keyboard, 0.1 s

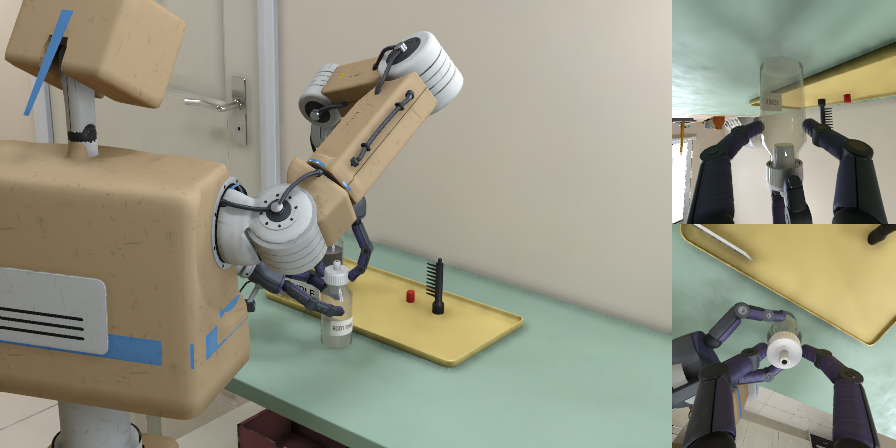R 3 709 1674, -1 100 0, 97 0 -26, 34, tips 0 -25 145, 0 26 146. L 0 763 1674, 88 47 3, -3 0 100, 44, tips 0 30 146, 0 -31 146. Base. Camera 838, 0 35 94, 100 0 0

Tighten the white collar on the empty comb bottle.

R> f1 x15 L> x15
